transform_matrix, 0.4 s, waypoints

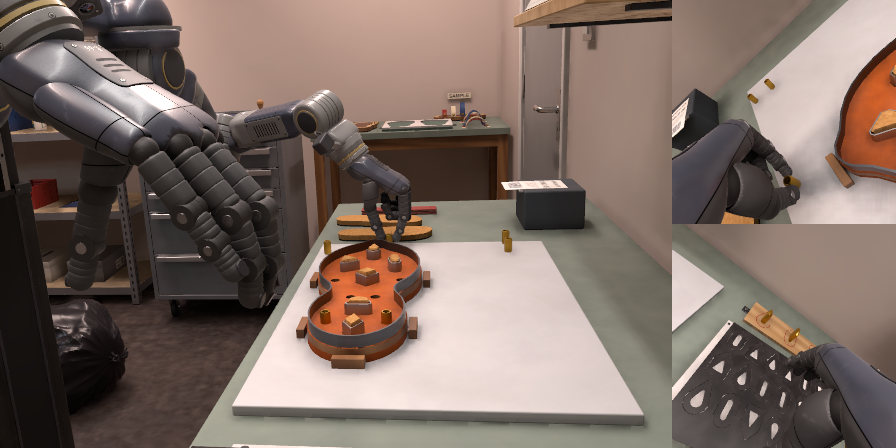R 418 -442 215, 0 0 -100, 100 0 0, 96, tips 15 -12 123, 21 106 124, 4 106 125, -13 107 122, -28 104 102. L 452 295 37, 0 0 -100, -100 0 0, 1, tips 15 -36 125, 16 -60 126, 7 -43 74, -10 -40 66, -22 -39 60. Base. Camera 593 -780 331, -20 95 -24, 98 20 -6
right matrix: 0.000 1.000 -0.003 0.418 1.000 0.000 0.002 -0.442 0.002 -0.003 -1.000 0.215; gripper: 0.096; thumb: 0.015 -0.012 0.123; index: 0.021 0.106 0.124; middle: 0.004 0.106 0.125; ring: -0.013 0.107 0.122; little: -0.028 0.104 0.102
left matrix: 0.000 -1.000 -0.001 0.452 -1.000 0.000 0.001 0.295 -0.001 0.001 -1.000 0.037; gripper: 0.001; thumb: 0.015 -0.036 0.125; index: 0.016 -0.060 0.126; middle: 0.007 -0.043 0.074; ring: -0.010 -0.040 0.066; little: -0.022 -0.039 0.060
base: 0.000 0.000 0.000

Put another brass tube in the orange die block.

right matrix: 0.000 1.000 -0.002 0.418 1.000 0.000 0.001 -0.443 0.001 -0.002 -1.000 0.214
left matrix: 0.000 -1.000 -0.001 0.452 -1.000 0.000 0.001 0.295 -0.001 0.001 -1.000 0.062; gripper: 0.000; thumb: 0.016 -0.046 0.121; index: 0.017 -0.050 0.122; middle: 0.007 -0.043 0.071; ring: -0.010 -0.040 0.062; little: -0.021 -0.039 0.057
